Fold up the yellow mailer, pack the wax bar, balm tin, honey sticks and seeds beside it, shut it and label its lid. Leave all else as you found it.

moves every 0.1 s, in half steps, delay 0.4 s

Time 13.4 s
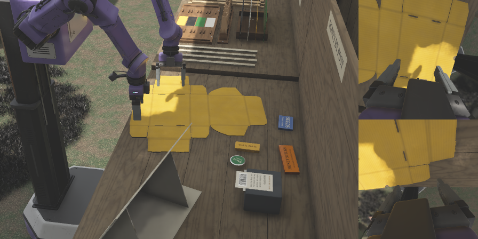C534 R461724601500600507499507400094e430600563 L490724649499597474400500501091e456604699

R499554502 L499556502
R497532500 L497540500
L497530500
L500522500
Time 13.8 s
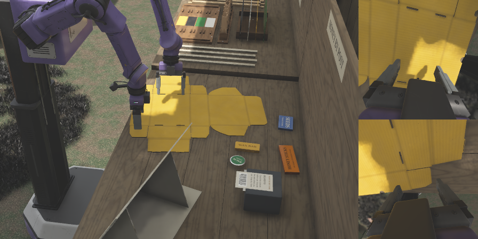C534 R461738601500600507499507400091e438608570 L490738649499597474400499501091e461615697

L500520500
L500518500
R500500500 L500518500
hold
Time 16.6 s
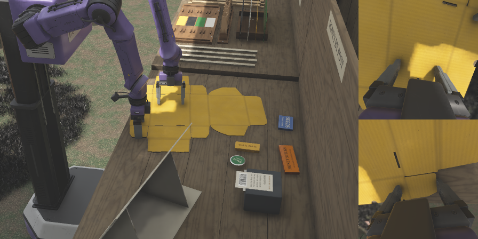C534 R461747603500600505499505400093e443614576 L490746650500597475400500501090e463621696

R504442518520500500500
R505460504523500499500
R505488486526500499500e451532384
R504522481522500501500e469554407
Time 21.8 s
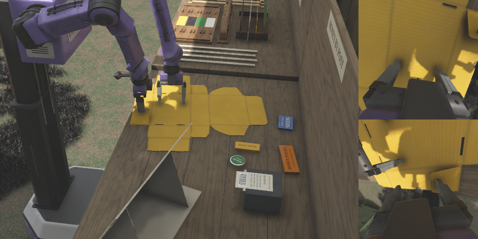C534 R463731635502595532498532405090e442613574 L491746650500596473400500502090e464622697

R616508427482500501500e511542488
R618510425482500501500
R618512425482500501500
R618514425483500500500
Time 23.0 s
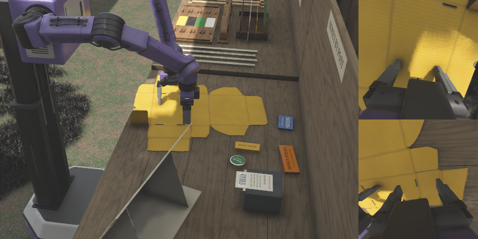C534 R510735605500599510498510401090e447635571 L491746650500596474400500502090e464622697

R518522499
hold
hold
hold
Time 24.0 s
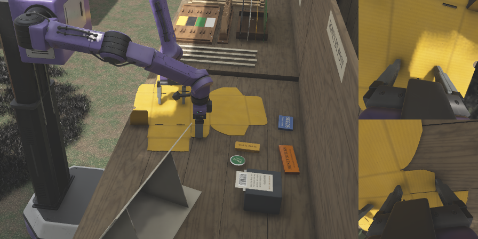C534 R518745602501600509498509400090e449648578 L491746650500596474400500502090e464622697

hold
hold
hold
R504508498499500502500
R502514494496502502500 L502528504
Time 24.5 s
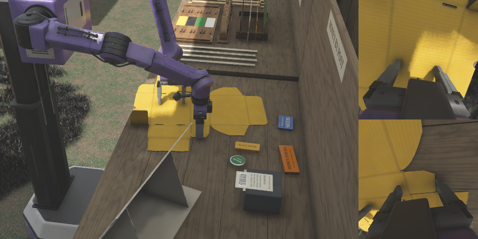C534 R519745602501600509498509400090e449649579 L491746650500596474400500502090e464622697

R502518497
R504518501496502502500
R504514508
R505510514
R505508514
R505506514
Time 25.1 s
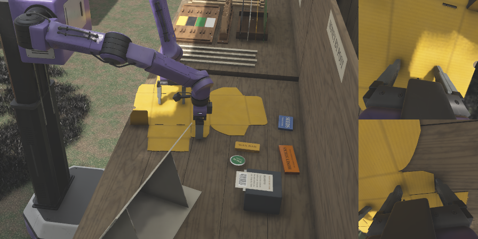C534 R518746601500600508497508400090e449650580 L491746650500596474400500502090e464622697

hold
R506502512
R506490512507500500500
R505476514512500501500
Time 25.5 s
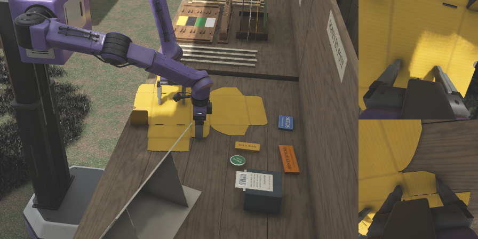C534 R518747602500600506497506400091e449650581 L491746650500597474400500502090e464622697

R506456519514500501500 L502528504499504502500
R505446521519500501500
R505462506523500499500
R506490489526500499500
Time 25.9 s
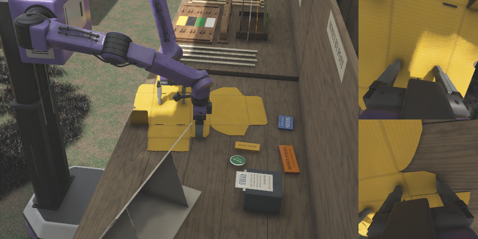C534 R518746602500600507497507400092e449649580 L491746650500597474400500502090e464622697

R504516481522500501500
R505526484516500502500
R506524489509500502500
hold
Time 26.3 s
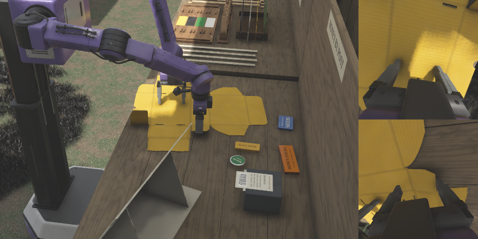C534 R518739603501598517497517402090e448645574 L491746650500596473400500502090e464622697

R505508496 L502528504
hold
hold
hold
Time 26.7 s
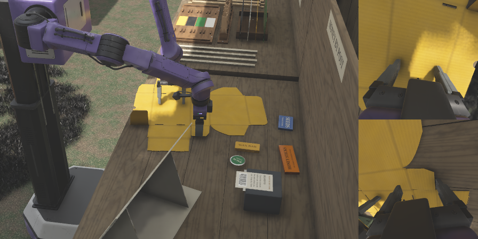C534 R518741601500597524497524403090e447649572 L491746650500596473400500502090e464622698

R506516502497500500500
R506526505 L502528501
R507528510 L502528504
R508520513
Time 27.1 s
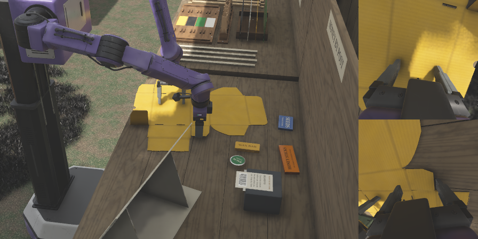C534 R518742601500597524497524403090e447648572 L491746650500596473400500502090e464622697

R506512515
R506504512499500502500
R504492511
R505480514
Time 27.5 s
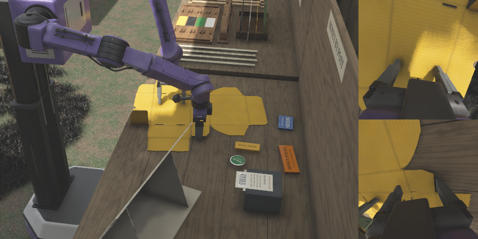C534 R518744602501597523497523403090e447650574 L491746650500596474400500502090e464622697

R504464518e500472487
R504450525 L502528501
R506440539
R507438548
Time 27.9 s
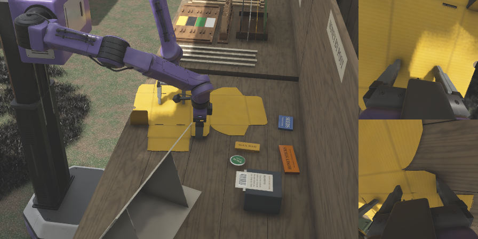C534 R518744602501598522497522403091e447649574 L491746650500596474400500502090e464622697

R507456525504500501500
R506482489507500500500
R505522459
R504556451507500500500
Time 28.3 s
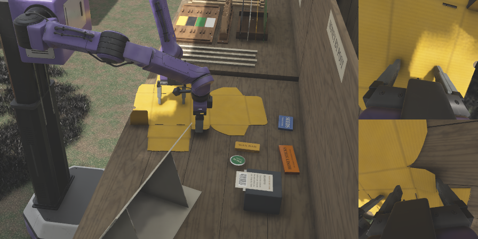C534 R518735605501598522497522402091e448643573 L491746650500597474400500502090e464622697

R503574465507500500500
R505570486507500500500
R506544512
R506514532504500501500
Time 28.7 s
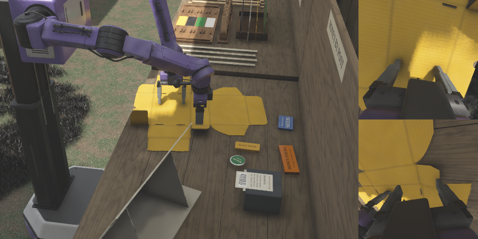C534 R518733605501597524497524403090e447643571 L491746650500596473400500502090e464622697

R508478543507500500500
R508450550e504470498
R508440563
R508442570
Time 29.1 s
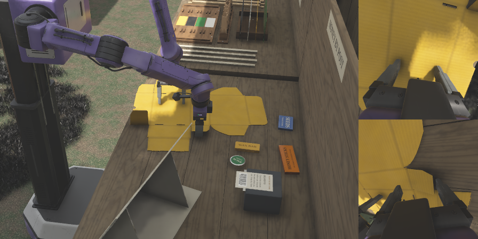C534 R518742603501596528497528404090e447649572 L491746650500596474400500502090e464622697

R509458579
R510476584
R509502589502500501500
R510522587
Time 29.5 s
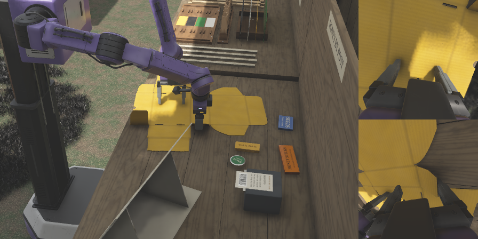C534 R518734610501595530497530405090e447644572 L491746650500597474400500502090e464622697

R509542579
R508556566
R507562548
R503554532
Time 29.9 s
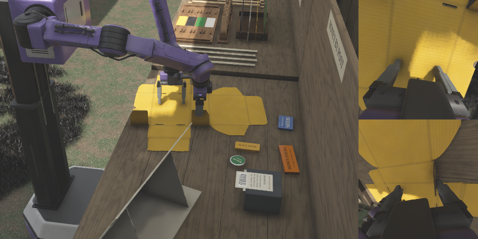C534 R519730624501595531497531405090e449643580 L491746650500596474400500502090e464622697

R492506514
R476452495e499436447
R454426468493500500500e491392418
R432434444486500502500e479386410
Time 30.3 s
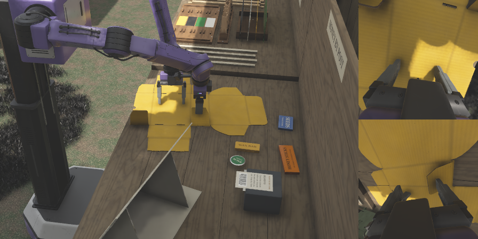C534 R519738634501595531497531405090e450650588 L491746650500596474400500502090e464622697

R414462424480500503500e474390424
R407490411475500504500e469406435
R404508404475500504500e468416449
R407520397473500503500e469430457
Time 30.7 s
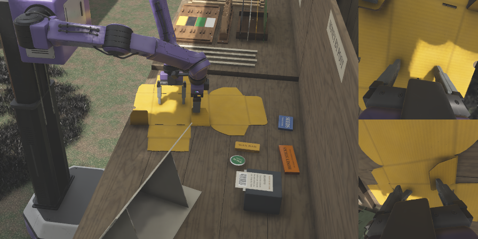C534 R514732632501596529497529404090e449637579 L491746650500596474400500502090e464622697

R423532388478500503500
R441542382482500504500
R464554374
R481560374
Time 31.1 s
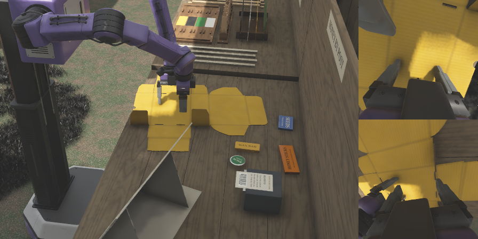C534 R499729619501599517497517401090e444623570 L491746650500596474400500502090e464622697

R494562381e478540439
R500558393e479544445
R501548411e482536457
R503538432e485526469
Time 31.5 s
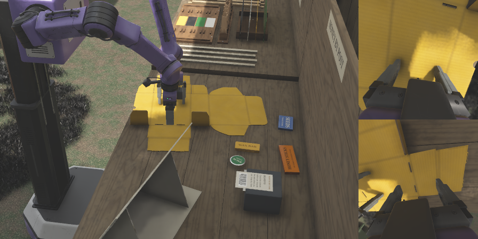C534 R490735601501600508497508400090e441622562 L491746650500596474400500502090e464622697

R504524458e491518481
hold
hold
hold
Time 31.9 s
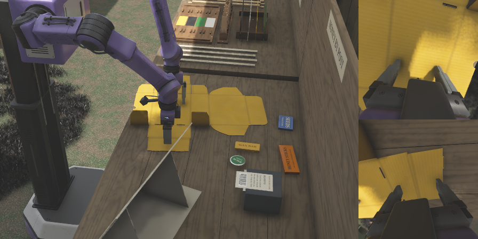C534 R489743584500600508497508400090e438628554 L491746650500596474400500502090e464622697

hold
R507510500 L502528501
R508516499 L501528498500502500500
R508520499
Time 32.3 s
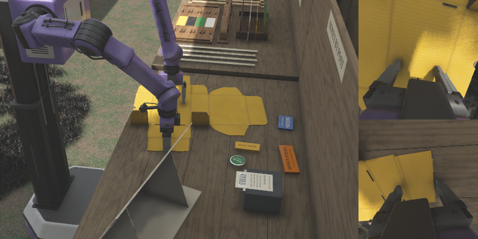C534 R488745580500600507497507400090e437629553 L491746650500596474400500502090e464622697

R506518502
R505514506
R506510512
R505508514
R505506516
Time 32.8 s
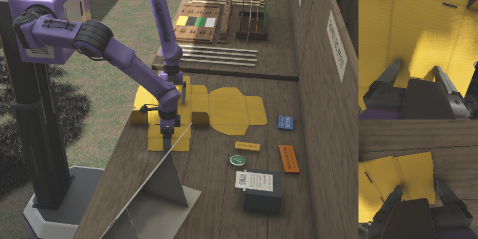C534 R489747580500600507497507400090e438630554 L491746650500597474400500502090e464622697

hold
R506502509
R506492509507500500500
R506476509510500500500
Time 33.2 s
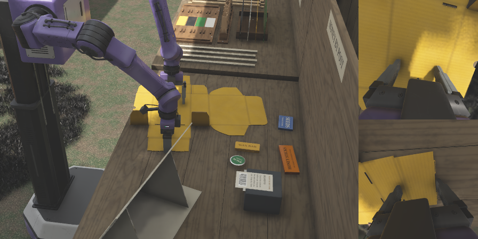C534 R489747581500600506497506400091e439630555 L491746650500597474400500502090e464622697

R505456516514500501500 L501528498
R506440522517500500500
R506434532520500500500e467478463
R505436541523500499500
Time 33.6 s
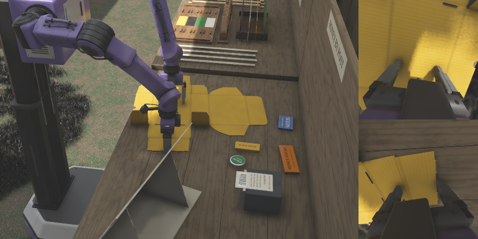C534 R489746582500600508497508400092e438630554 L491746650500597474400500502090e464622697

R506450542520500500500
R505464536517500500500
R505482506
R505500476512500501500
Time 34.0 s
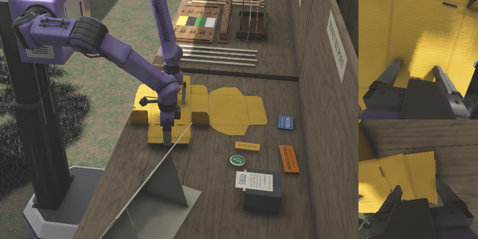C534 R489736584500599516497516401092e433625550 L491746650500597474400500502090e464622697

R503534455
R503564452
R503576465
R505570484
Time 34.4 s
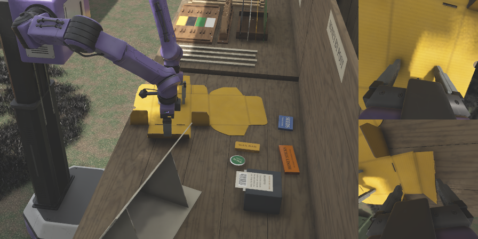C534 R489731586501598522497522402090e431624547 L491746650500597474400500502090e464622697

R505548494
hold
hold
hold
